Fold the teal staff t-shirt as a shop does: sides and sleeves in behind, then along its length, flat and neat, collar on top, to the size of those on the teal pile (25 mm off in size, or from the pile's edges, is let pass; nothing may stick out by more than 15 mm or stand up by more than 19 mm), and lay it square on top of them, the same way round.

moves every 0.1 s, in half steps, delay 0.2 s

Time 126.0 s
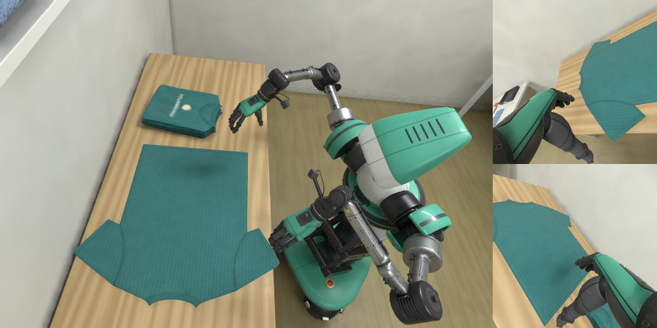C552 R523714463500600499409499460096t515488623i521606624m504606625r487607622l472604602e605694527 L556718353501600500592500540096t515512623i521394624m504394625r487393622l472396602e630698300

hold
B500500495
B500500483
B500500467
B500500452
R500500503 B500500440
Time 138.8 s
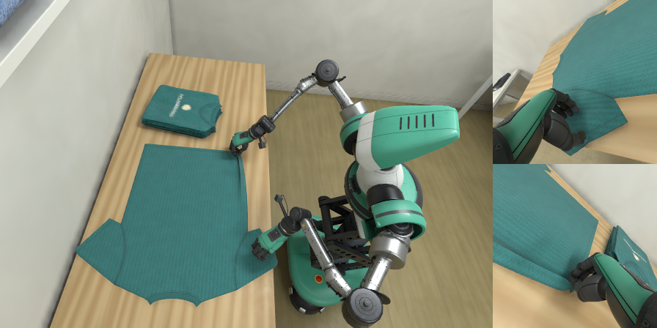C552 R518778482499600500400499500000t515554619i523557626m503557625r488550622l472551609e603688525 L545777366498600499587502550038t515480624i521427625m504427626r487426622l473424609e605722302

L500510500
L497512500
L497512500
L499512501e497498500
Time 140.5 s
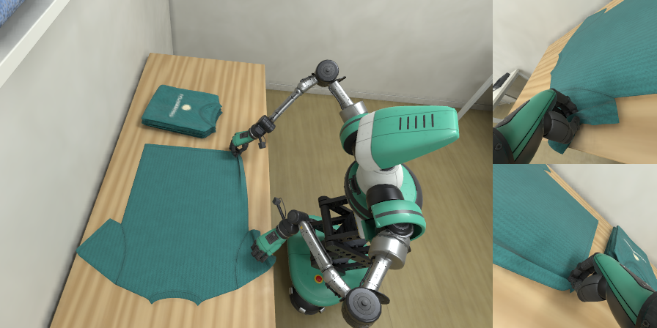C552 R518778482499600500400499500000t515554619i523557626m503557625r488550622l472551609e603688525 L544781365497600498587503550000t517452617i520438623m504440622r487435622l472433609e605723302

L493504496t503479488i500520493r500504500l500504500
L493504496t502480489m500508498r500504500l500503500
L494504497t503479488i499521492m501508497l500502500
L494504497t503476486i499522491m501509497r500502500l500502500
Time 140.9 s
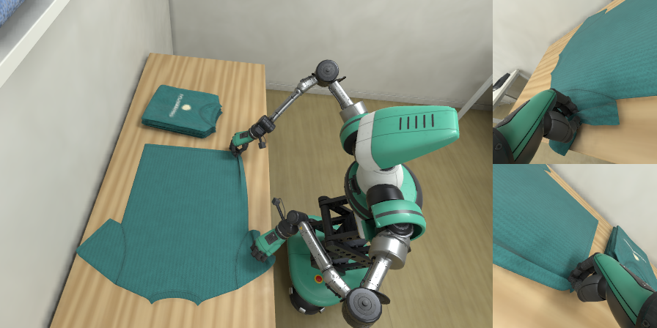C552 R518778482499600500400499500000t515554619i523557626m503557625r488550622l472551609e603688525 L543781364497600498587503550000t518452618i521438624m504442623r487441622l472439609e605723302

L494506497t503475485i499523491m501509496r500502500l500502500
L494506497i498524491m500510496
L494506497t502475484r500502500l500502500
Lt502474484m500510496r500502500
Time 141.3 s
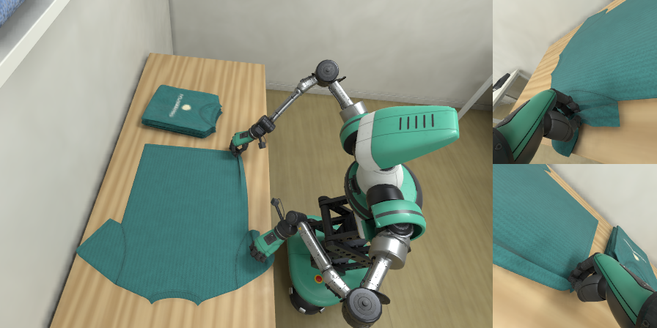C552 R518778482499600500400499500000t515554619i523557626m503557625r488550622l472551609e603688525 L542781364497600498587504550000t519451618i525439625m505444623r487444622l472442609e605723302

Li495524490r500502500l500502500
Lt502473483m501510496r500502500l500502500
Lt502472483i495525489r500502500
Lm501511495l500502500
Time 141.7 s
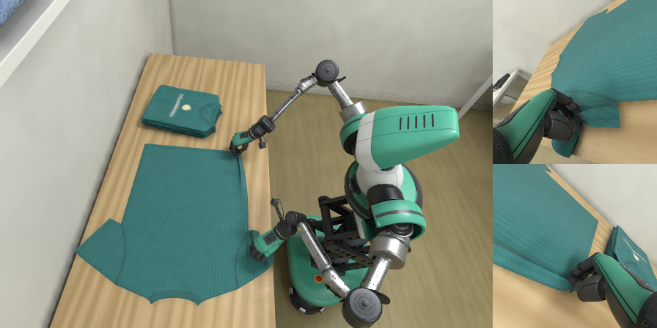C552 R518778482499600500400499500000t515554619i523557626m503557625r488550622l472551609e603688525 L542781364497600498587504550000t519451619i526441625m504445624r487446622l472444609e605723302

hold
Li497526488r500501500
Lt504473482
Lm501512494
Li497527488
hold
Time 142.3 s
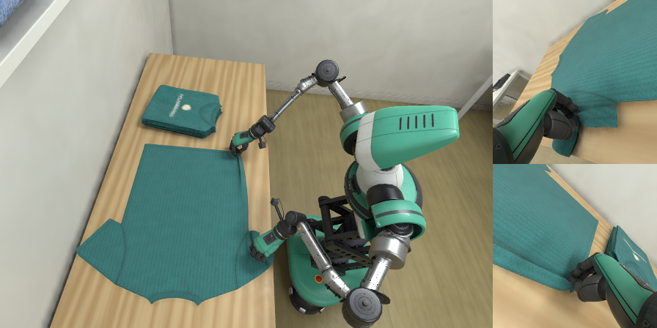C552 R518778482499600500400499500000t515554619i523557626m503557625r488550622l472551609e603688525 L542780364497600498587504550000t517450619i523439626m504444625r487448622l472446609e605723302

Ll501501500
hold
Lr500501500
hold
hold
hold
hold
hold
hold
hold
hold
hold
hold
hold
hold
Lt504473482
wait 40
R500506500 L499504499
R500504500 L499500499
R499498501500500497500t505525482 L499492499501502496500
R499492501 L496482499
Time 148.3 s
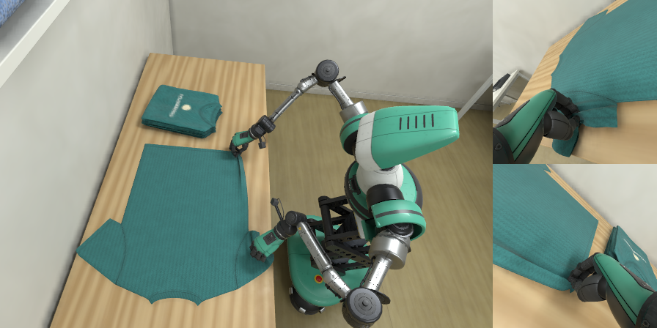C552 R518778482499600500400499500000t516554619i523557626m503557625r488550622l472551609e603688525 L542780364497600498587504550000t517450619i522439626m504445625r487449622l473447609e605723302

R496484502500500497500 L493470499501504499500i498528487
R494478500500500497500 L494462500501504499500
R493476499500500497500 L492456500501506499500
R492476500500500497500 L487454499500508497500
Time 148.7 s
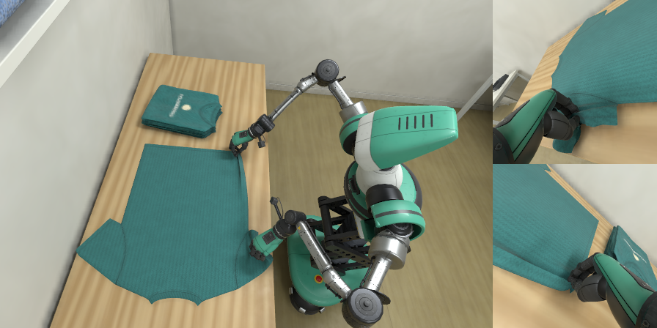C552 R518776482501600500400501500000t515554619i523557626m503557625r488550622l472551609e603687525 L541777364499600499588502548000t517450619i521439626m504445625r487449622l473447609e605722301

R492476500501500496500 L484454499500508497500
R490478502501502496500 L483454500501510499500
R490480502 L479454502500510500500e497480503
R489482500500500497500 L476454499500510500500
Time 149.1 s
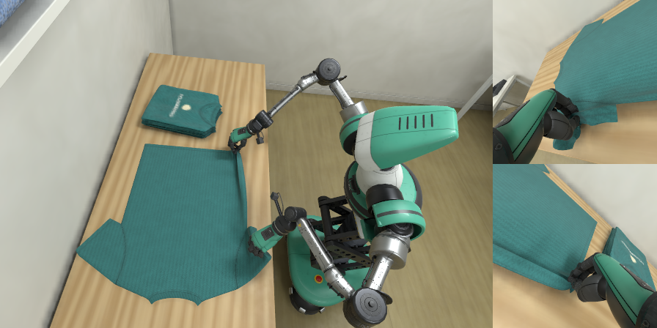C552 R516771482503600500400503500000t516554619i523557626m503557625r488550622l472551609e603685524 L538768363500600500590500544000t517450619i521439626m504445625r487449622l473447609e606719301

R487480502498500496500 L473454502500512500500
R487484502500500494500 L470458499500512500500
R486484500 L467458499501512501500m501512494
R484484499500500497500 L465460499501512501500
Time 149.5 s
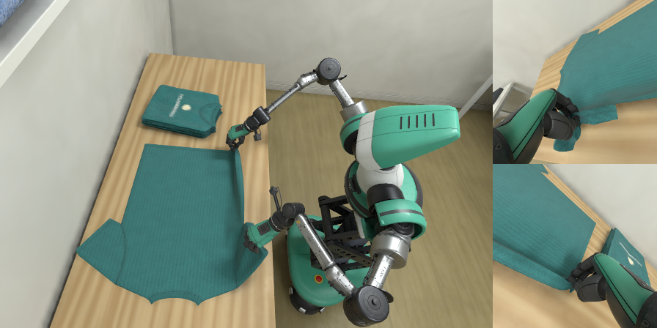C552 R514767482506600500400506500000t516554619i523557626m503557625r488550622l472551609e602684523 L533758364500600500593500537000t517450619i521439626m504445625r487449622l473447609e605715302

R486486500500500497500 L465462499500512500500
R484486502501500496500e492514500 L465466499500512500500
R483488500501500496500e487518499 L463470501500512500500e487488510
R483490500500500494500e489514497 L462472499500512500500
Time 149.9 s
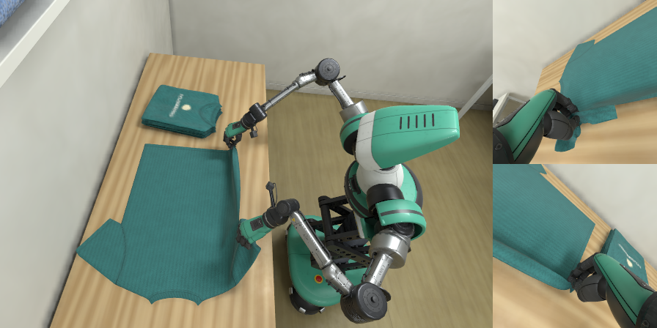C552 R511764482508600500400508500000t516554619i523557626m503557625r488550622l472551609e601684521 L526750363500600500596500529000t517450619i521438626m503445625r487449622l473447609e602713303

R482488499500500494500e484508490 L460472498500512500500
R483490500 L460476501500512500500
R480490500501500496500 L458478501500512500500i499529487
R477490500500500494500e483512489 L455478501501514499500
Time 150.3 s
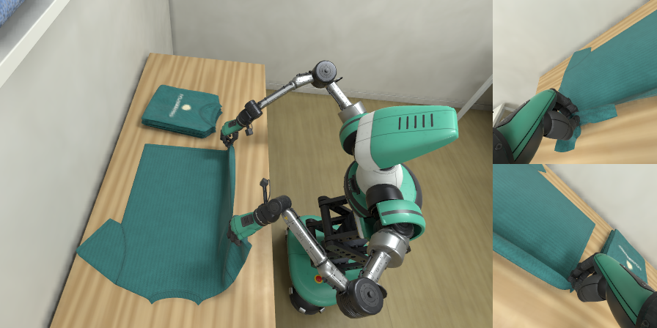C552 R508762482512599500401512500000t516554619i523557626m503557625r488550622l472551609e598687520 L518744363501600500598499520000t517450619i520438626m503445625r487449622l473447609e599711306

R479492499500500494500e480516489 L452480498501514499500
R479494499500500494500e481518490 L452482498500512497500
R480494500500500494500 L455484501500512497500
R482494502 L459486499500512497500
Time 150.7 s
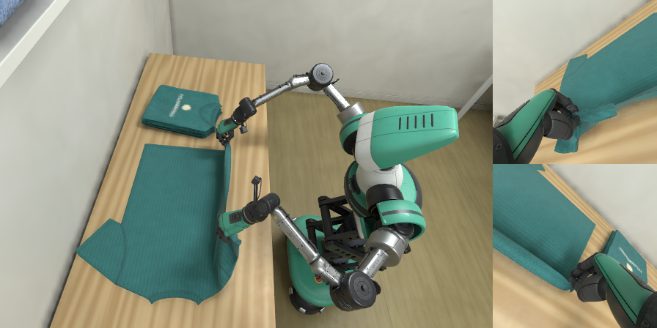C552 R504760482516599500401516500000t516554619i523557626m503557625r488550622l472551609e595689518 L509740363502600500599498510000t517450619i521438627m503446624r487449622l473447609e595710310

R484496499500500497500 L467492499501510499500
R487496499500500497500 L473494499500506500500
R492498500 L482496499500504500500
L489498500
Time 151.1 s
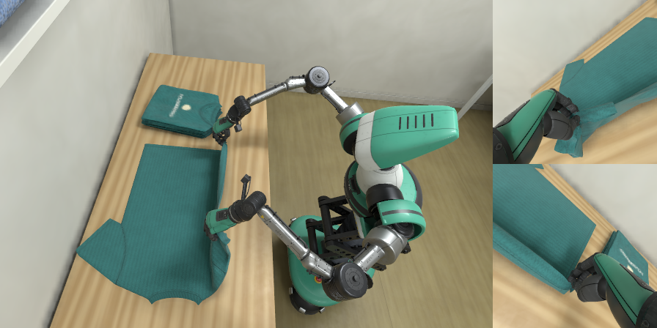C552 R500759482519598500402519500000t516554619i523557626m503557625r488550622l472551609e591691515 L500737363505600500600495502000t517450619i521438627m503446624r487449622l473447609e590709315

R500498500
R500498500
L500498500
R500500500501500499500
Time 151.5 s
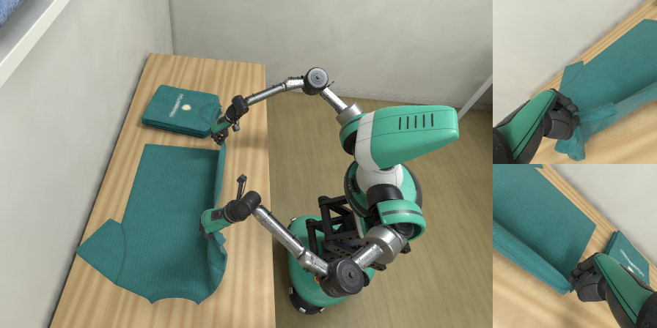C552 R499759482520598500402520500000t516554619i523557626m503557625r488550622l472551609e590692514 L497737363505600500600495500000t517450619i521438627m503446624r487449622l473447609e588709317

hold
hold
hold
hold
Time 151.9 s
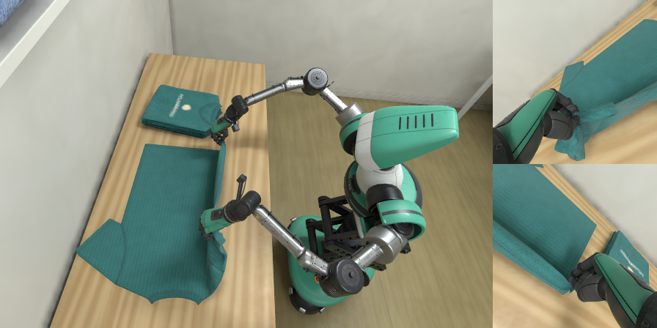C552 R498759482521598500402521500000t516554619i523557626m503557625r488550622l472551609e590692514 L497737363505600500600495500000t517450619i521438627m503446624r487449622l473447609e588709317

L503498500
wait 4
L499500499500502500500
R497500500 L493502499500504500500
R494500500 L483504500500506500500
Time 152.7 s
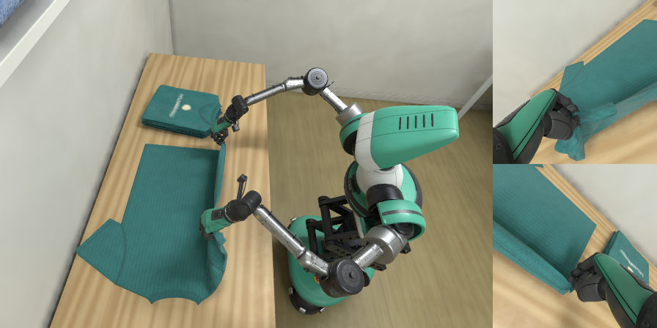C552 R498759482521598500402521500000t516554619i523557626m503557625r488550622l472551609e590692514 L497737363505600500600495500000t517450619i521438627m503446624r487449622l473447609e588709317

R490502499499500499500 L476508502500506500500
R487504499500500497500 L468512502500510500500
R486506500 L462516499500512500500
R484506499 L459520499500512500500
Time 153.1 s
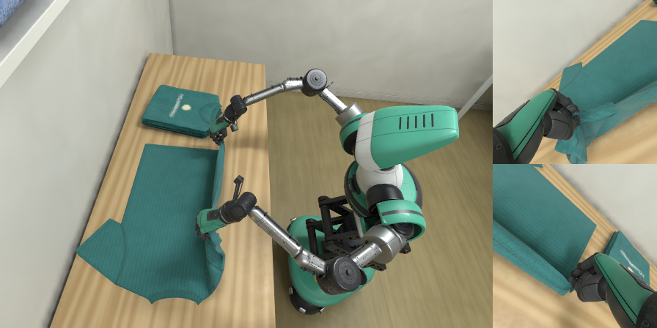C552 R497759482522598500402522500000t516554619i523557626m503557625r488550622l472551609e589692513 L493738363505600500600495496000t517449619i521438627m503446624r487450622l473447609e587709319

R486506500500500497500 L462522499500512500500
R487508499 L463524501499512501500
R489508500 L466526501500512503500
R492510500500500497500 L469528501501512501500
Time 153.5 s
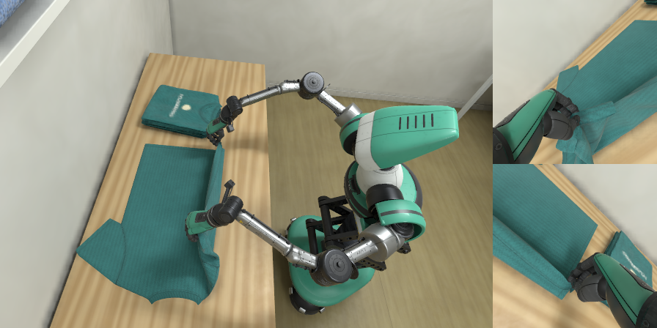C552 R494760482524597500403524500000t516554619i523557626m503557625r488550622l472551609e586694510 L485742363506600499599494487000t517449619i521438627m503446624r487450622l473447609e582711325

R493510499 L470530499501510501500
R491510497e491526497 L472534501500510503500
R492512500501500499500e489532500 L473538499500512503500
R493514502500500497500e492532500 L475542501500512503500
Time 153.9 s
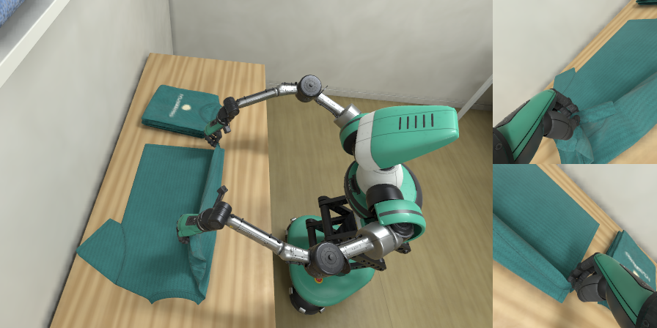C552 R492763482525597500403525500000t516554619i523557626m503557625r488550622l472551609e584696507 L478748363505600499598495479000t518449619i521438627m503446624r487450622l473447609e579714331

R496516499e492528500 L477542500500510503500
R497514500500500497500e496522499 L483542500500508503500
R500516500e493522499 L487544499500506500500
R499514499500500497500e494522497 L492542500500506500500
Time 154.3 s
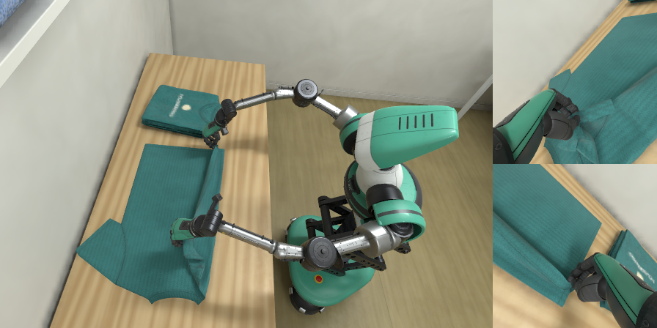C552 R491766482527596500404527500000t516554619i523557626m503557625r488550622l472551609e582703508 L473757363504600499596496471000t518449619i521438627m503446624r487450622l473447609e576717337

R500516500e494524500 L494544500500506500500
R500514497500500497500e496522499 L494542500
R501516499500500497500e496522499 L497544500499502501500
R503514500 L497536500500502503500
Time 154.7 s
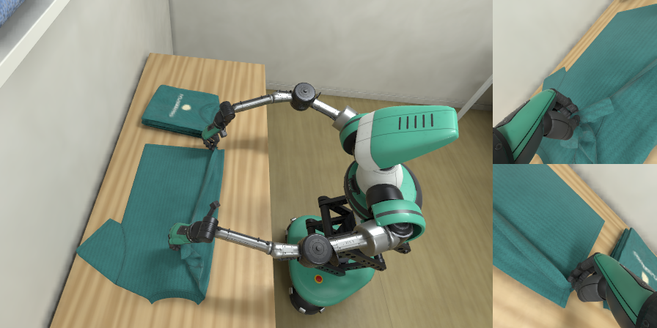C552 R491769482529596500404529500000t516554619i523557626m503557625r488550622l472551609e581707507 L471766363504600499594496467000t518449619i521438627m503446624r487450622l473447609e575721341

R504510501 L500528500
R504508501499500499500 L501518499
L500512500
R500502500 L500506500
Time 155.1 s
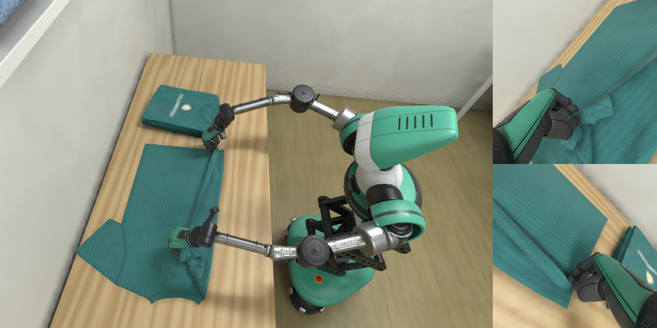C552 R491772482530595500405530500000t516554619i523557626m503557625r488550622l472551609e580710507 L471774363503600499594497466000t518449619i521438627m503446624r487450622l473447609e575724342

hold
hold
hold
hold
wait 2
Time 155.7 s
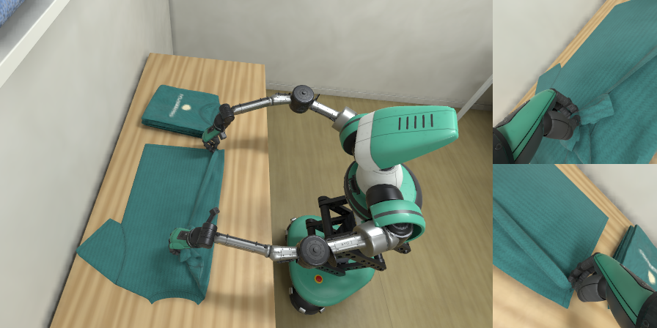C552 R491773482530595499405530500000t516554619i523557626m503557625r488550622l472551609e580711507 L471775363503600499594497466000t518449619i521438627m503446624r487450622l473447609e575725342

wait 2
L501496501
R500496500 L503494500
R501494499 L503488500
R501492499501500501500 L504482498499498499500
R503490500 L507474498500496497500
R504488501e506484506 L508470500500496500500e505482483
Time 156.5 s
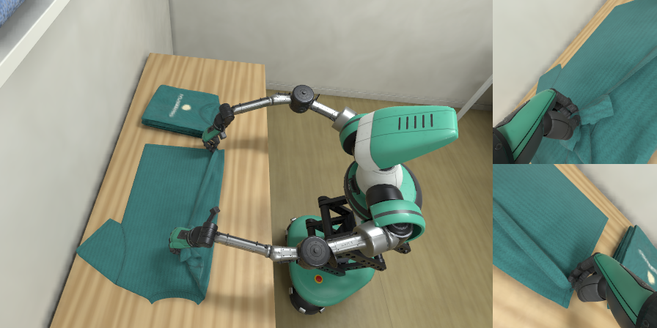C552 R491772482530595499405530500000t516554619i523557626m503557625r488550622l472551609e580711507 L471773363503600499594497466000t518449619i521438627m503446624r487450622l473447609e575725341

R507486501500500503500e509480508 L511464500500494500500e508480474
R510484501e512478514 L514460500500492500500e512480473
R513484501499500504500 L520458500500490500500
R511482500500500506500 L523454500500490500500
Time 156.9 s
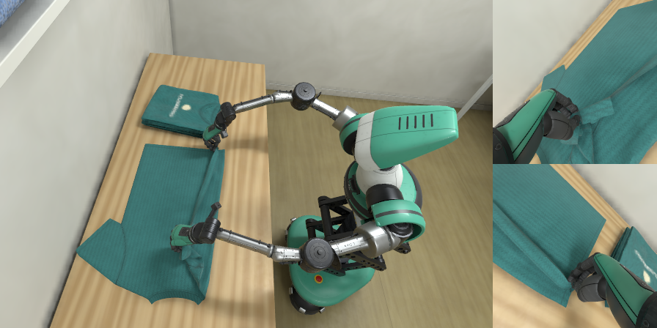C552 R492770482529596500404529500000t516554619i523557626m503557625r488550622l472551609e581708508 L473767363503600499595496470000t518449619i521438627m503446624r487450622l473447609e576722338

R514484500500500506500 L527454501501488499500
R516484501500500506500 L530456501501488499500
R517486500500500506500 L534458499500486500500
R517488500500500506500 L540460499500484503500
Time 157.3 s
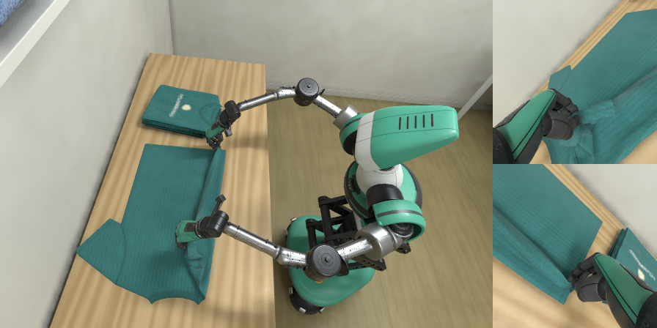C552 R494766482525597500403525500000t516554619i523557626m503557625r488550622l472551609e584705512 L478758363503600499598497478000t518449619i521438627m503446624r487450622l473447609e579718331

R520488500500500506500 L545460499500482503500
R521488501499500507500 L548464499501482501500
R521490501499500507500 L550466500501482501500e526480464
R520492500499500507500 L552472500500480500500
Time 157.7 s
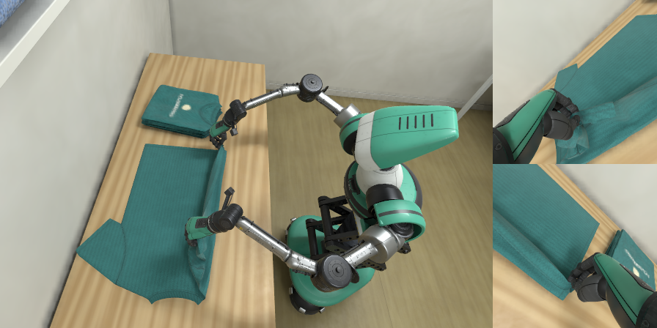C552 R498764482520598500402520500000t516554619i523557626m503557625r488550622l472551609e588703517 L486750363501600500599499490000t518449619i521438627m503446624r487450622l473447609e584715323

R520494500500500506500 L555476500499480501500t503473482
R521494501500500506500 L555484500500482500500
R523498500500500506500 L555492500500484500500
R524502501500500506500e520492519 L554500499500484500500
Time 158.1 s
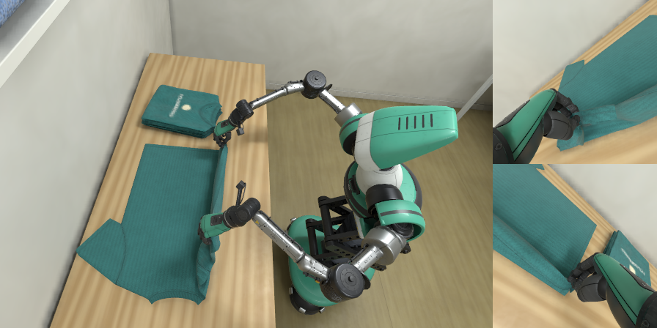C552 R501762482515599500401515500000t516554619i523557626m503557625r488550622l472551609e592701522 L497745363499600500600501504000t517449619i521438627m503446624r487450622l473447609e589712315

R524502501500500506500e522488515 L555504500500484500500e514496486
R524504501499498504500r500499500e521486512 L558508500500484497500e524498478
R525510499499500504500e517496514 L558512500500484497500
R523506500500500506500e519498515 L555508500500486500500
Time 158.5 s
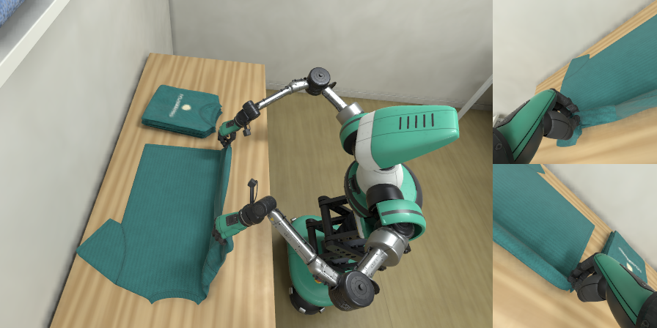C552 R506763482510599500401510500000t516554619i523557626m503557625r488550622l472551609e597700526 L508745363499600500599501516000t517449619i521438627m503446624r487450622l473447609e595711310

R523510500500500506500e516506515 L557514502500486500500
R523508500 L555514500500486497500
R520510500499500504500 L550516500500484497500
R520512500499500504500 L547520500499484499500
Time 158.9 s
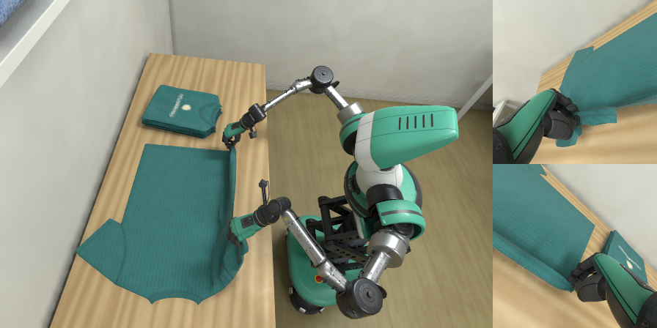C552 R510765482507600500400507500000t516554619i523557626m503557625r488549622l472551609e601699529 L520748363499600500597501526000t517449619i522438627m503446624r487450622l473447609e600712305

R517512500500500506500 L545528499500486500500m502512494
R517512500 L545532499501486499500
R517514500502500504500 L542538499500486497500
R517516500499500504500 L540542502499486499500
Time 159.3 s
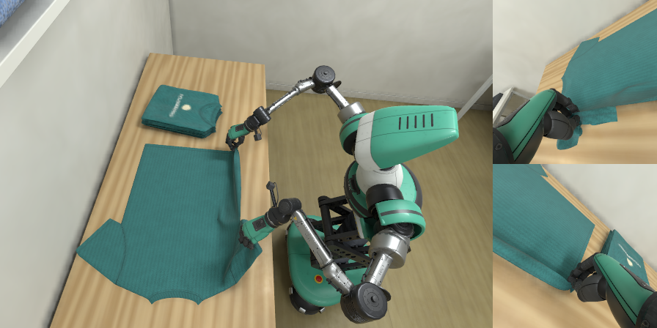C552 R514767482503600500400503500000t516554619i523557626m503557625r488549622l472551609e604701532 L530753363499600500593501536000t517449619i522438627m503446625r487450622l473447609e603714303

R514516500 L535548501500486500500
R511516500499500501500 L530548501500488500500
R510518498 L524550498499490499500
R511520500 L517552500499492499500
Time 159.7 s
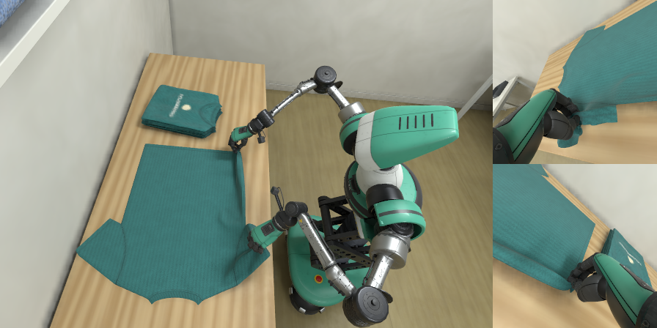C552 R517771482501600499400501500000t516554619i523557626m503557625r488549622l472551609e606702534 L538762364499600500589500545000t517449619i522438627m504445625r487449622l473447609e605716301

R508518500 L508552500e500512500
R506516500 L499548501500498500500e497508500
R501512501 L486536500500498500500
R500510500 L475528501
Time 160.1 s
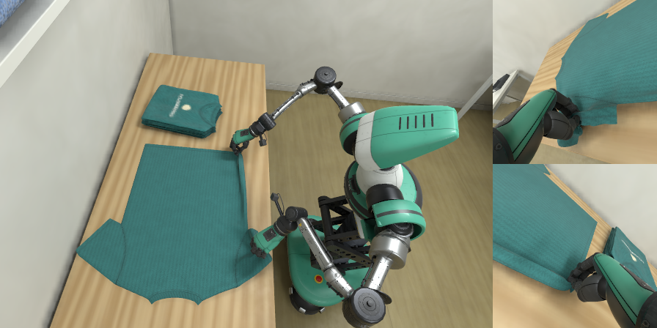C552 R519774482500600499400500500000t516554619i523557626m503557625r488549622l472551609e607703534 L541772363500600500587500549000t517449619i522438627m504445625r487449622l473447609e605720301

R497504500 L469516501
L472512501
R500502500 L476506499
R500500500 L482502499
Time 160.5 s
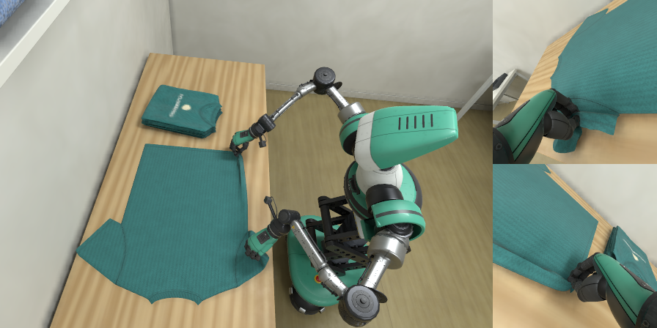C552 R518776482500600500400500500000t516554619i523557626m503557625r488549622l472551609e606704534 L536778364500600500587500550000t517449619i522438627m504445625r487449622l473447609e603721303

L486500500
L492498500
hold
hold
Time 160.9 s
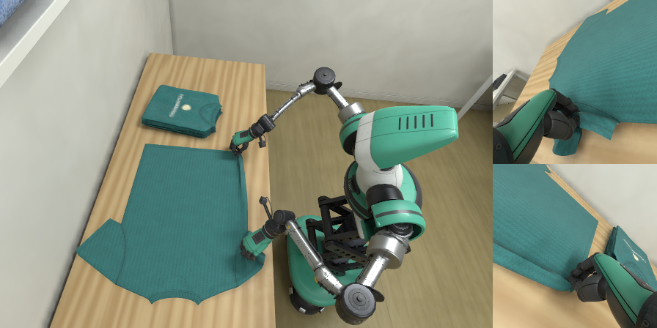C552 R518776482500600500400500500000t516554619i523557626m503557625r488549622l472551609e606704534 L532779363500600500587500550000t517449619i522438627m504445625r487450622l473447609e601722304

R500500500 L500500500
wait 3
R500498500501500501500t504521486i496477489m501488495r500502500l500501500 Lt503476486i498526489m501510495r500499500l499499500
Rt502504497i497489494m501497497r499508500l500506500 Lt500494497i499514494m501501498r500493500l499494500
Rt500481504i498503498m501506499r500514501l500514500 Lt498515504i499501498m501492500r500488500l499488500
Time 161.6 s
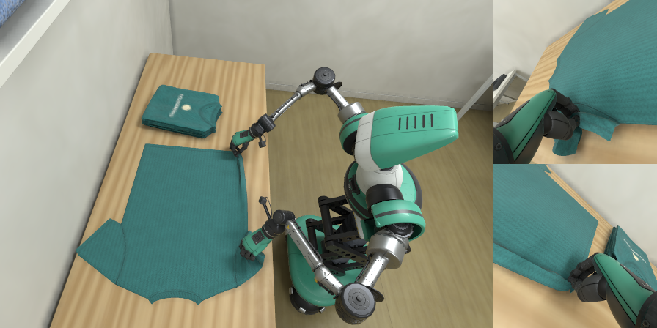C552 R518777482500600500400500500000t516554619i523557626m503557625r488549622l472551609e606704534 L532779363500600500587500550000t517449619i522438627m504445625r487449622l473447609e601722304

R500500500t500474506i498509499m501510500r500516501l500513500 Lt498523505i499496498m501489500r500485500l500487500
Rt501470507i498510500m501509501r500509499l500507500 Lt497526506i499495499m500489501r500490500
Rt500484503i499507501m500505501r500505499l500506500 Lm500494501l501494500
Rt500496500m500501500 Lt500505500i500498500m500499500
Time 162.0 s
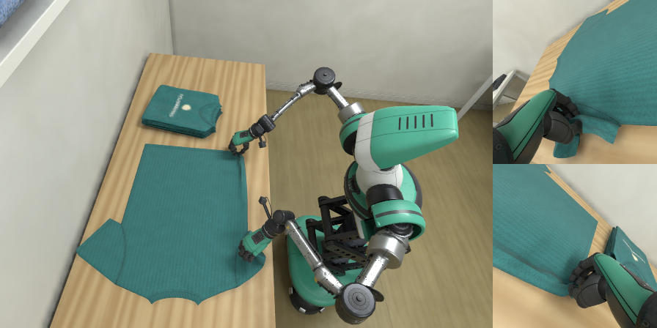C552 R518776482500600500400500500013t515535623i521562625m504564625r488564623l472564609e606704534 L532779363500600500587500550013t516465623i521437625m504437625r487436622l472435610e601722304

Lt500499500
Rt500502500
Ri501500500
hold
hold
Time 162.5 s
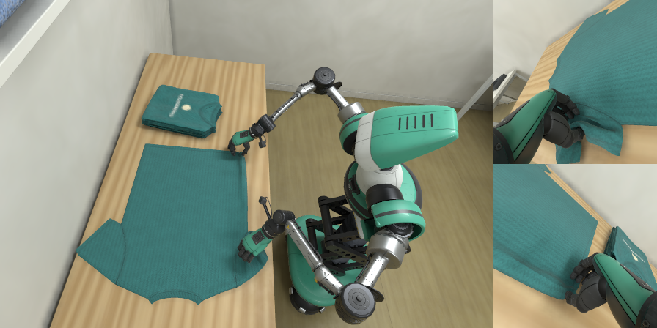C552 R518776482500600500400500500025t515527624i521567625m504567625r488567622l472569610e606704534 L532779363500600500587500550025t515473625i521433625m504434625r487433622l473431610e601722304

R500498500 L501498499
R503494500 L503494500
R503490500 L506488500501502501500
R506484500 L507482498501506501500
R506480500 L508476497500510500500
R508476500 L513470495499516499500
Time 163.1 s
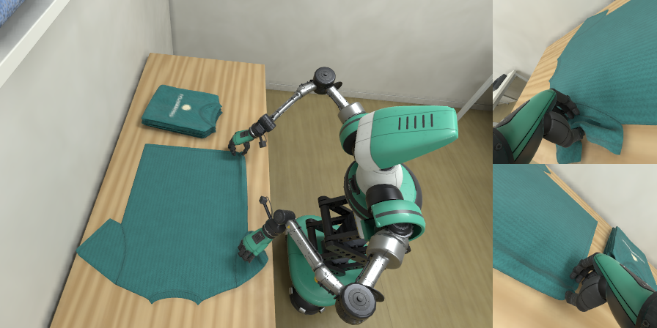C552 R518776482500600500400500500024t515527625i521567625m504567625r488567622l472569610e607704534 L532778363500600500587500550025t515473625i521433625m504434625r487433622l473431610e601722304

R510478501 L517466494500522500500
R513480501 L521466492500528500500
R516484501 L525470491500532500500
R517488502 L528476491500534500500
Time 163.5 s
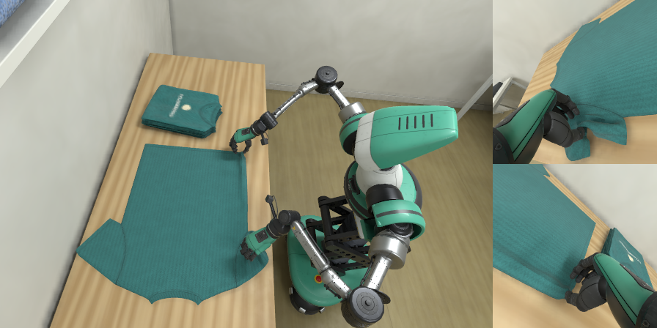C552 R520771482500600500400500500024t515527625i521567625m504567625r488567622l472569610e609703535 L535772363500600500592500540025t515473625i521433625m504434625r487433622l473431610e606720301

R517494502 L528484491500534500500
R514496503 L525492491500534500500
R513498501 L522498491500530500500
R511498503 L517498494500522500500
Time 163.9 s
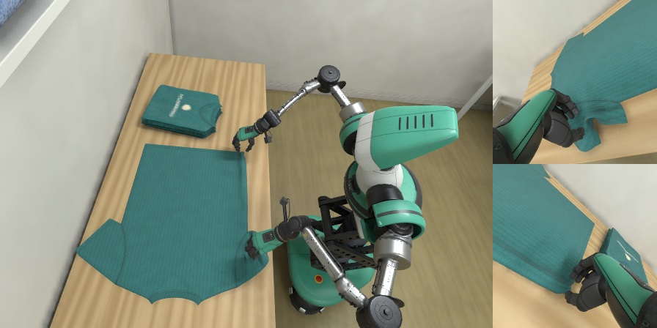C552 R523769483500600500400500500024t515527625i521567625m504567625r488567622l472569610e612703537 L540767361499600500599501517025t515473625i521433625m504434625r487433622l473431610e616719296

L511498497500512500500
L504500498501506499500
hold
R500500500
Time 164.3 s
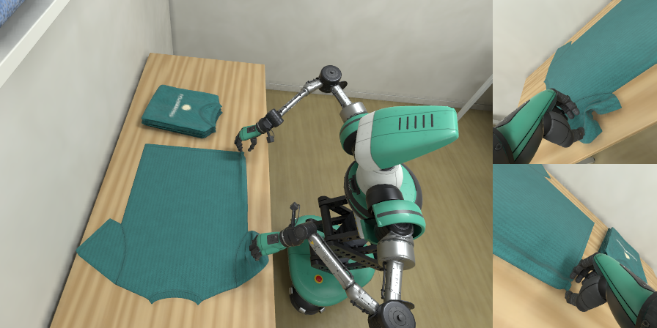C552 R525769483500600500400500500024t515527625i521567625m504567625r488567622l472569610e613704538 L544766360499600500600501501025t515473625i521433625m504434625r487433622l473431610e623719293

hold
hold
Rt500502500i500498500m500498500r500498500l501498500 L503498500500496500500t500497499i500501500m500502500r500502500l500502500
Rt500508498i499497499 L503500500500494500500t500495499i500500501m500501500
Rt500502500i500498500 L501500501499488501500t501485496i500505499m500503499
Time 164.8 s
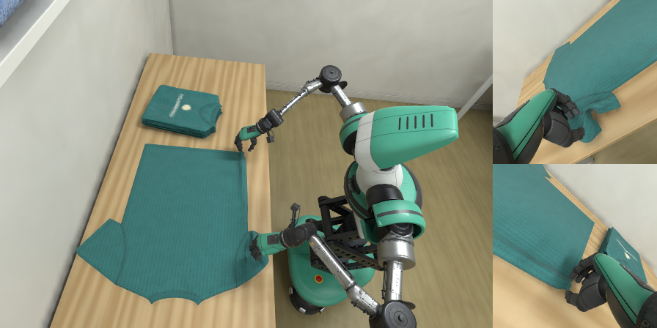C552 R525769483500600500400500500024t515527625i521567625m504567625r488567622l472569610e613704538 L544766359500600500600500500025t515473625i521433625m504434625r487433622l473431610e623719293

Rt500507498i500496499m500498499 L501500501499484501500t501500500i501500500m499500500
R500500500499498501500t501514495i500492498m500496498 L503500503501478501500t501492498i500505499m500503499
R499500501t500497500i500501500m500500501 L503502503501474501500t500507502i500500501m500500501e480494509
R499502501t499493502m500501501e503504503 L504504504499470501500t499505501
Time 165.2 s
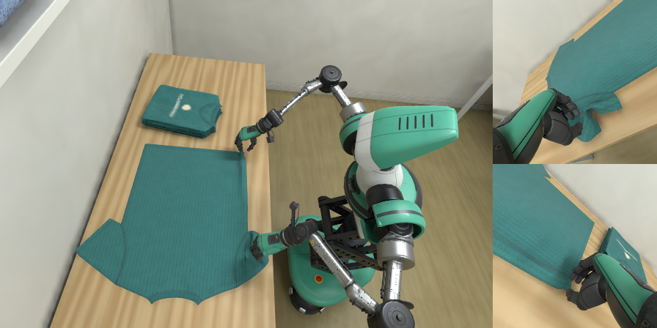C552 R525769483500600500400500500017t515532624i521564625m504564625r488565621l473567609e613704538 L544767360499600500600501508013t515464623i521436625m504436625r487435622l473433610e622719293

R500502500501498501500m500502501e500506503 L504502504499470501500e471496511
R501506501 L504508504500470500500i500499500
R497498500500496503500 L502502504499472501500
R500504500t500499500 L504510504499472501500
